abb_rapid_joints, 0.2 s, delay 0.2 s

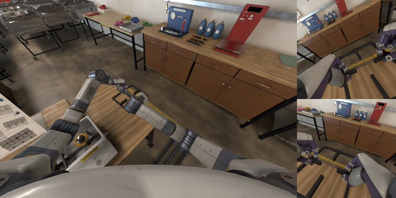R joints 31 -1 -57 96 -15 -95 103, 540 78 971, 29 35 -89, 77 -64 -1, 0, tips 16 36 124, 17 55 125, 7 45 63, -10 42 56, -22 42 51. L joints 39 27 -26 77 62 -74 -19, 627 181 971, -14 -17 -97, -77 64 0, 0, tips 16 -37 124, 17 -56 125, 6 -45 63, -10 -43 56, -22 -42 51. Torso joints 819. Base. Head 0 52. Camera 128 -1 1523, 61 0 -79, 0 -100 0
T_ROB_R: MoveAbsJ [30.6,-1.4,-56.8,96.0,-15.4,-94.7,102.6], vmax, fine, tool0;
T_ROB_R: g_MoveTo 0.0;
T_ROB_R: Set_thumb [15.6,36.3,123.7];
T_ROB_R: Set_index [16.5,55.1,125.2];
T_ROB_R: Set_middle [6.5,44.8,63.0];
T_ROB_R: Set_ring [-10.4,42.2,55.9];
T_ROB_R: Set_little [-22.1,42.0,50.8];
T_ROB_L: MoveAbsJ [39.2,26.9,-25.8,77.1,62.2,-74.2,-19.0], vmax, fine, tool0;
T_ROB_L: g_MoveTo 0.0;
T_ROB_L: Set_thumb [15.8,-37.0,123.9];
T_ROB_L: Set_index [17.3,-55.5,125.2];
T_ROB_L: Set_middle [6.1,-45.5,63.0];
T_ROB_L: Set_ring [-9.9,-42.5,55.9];
T_ROB_L: Set_little [-21.8,-41.7,51.0];
Set_torso [819.1];
Set_base [0.0,0.0,0.0];
Set_head [-0.1,52.0];

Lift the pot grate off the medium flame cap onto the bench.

T_ROB_R: MoveAbsJ [30.6,-1.4,-57.0,96.4,-15.7,-95.1,102.6], vmax, fine, tool0;
T_ROB_R: Set_thumb [18.4,60.5,112.9];
T_ROB_R: Set_index [22.0,29.1,112.4];
T_ROB_R: Set_middle [6.5,44.8,62.9];
T_ROB_R: Set_ring [-10.1,42.0,56.1];
T_ROB_R: Set_little [-21.5,41.6,51.0];
T_ROB_L: MoveAbsJ [38.9,27.2,-25.5,77.8,62.4,-74.2,-18.8], vmax, fine, tool0;
T_ROB_L: Set_thumb [18.3,-63.4,111.7];
T_ROB_L: Set_index [20.6,-30.8,112.8];
T_ROB_L: Set_ring [-10.0,-42.8,55.8];
T_ROB_L: Set_little [-21.5,-41.7,50.9];
Set_base [3.3,-2.9,-2.3];
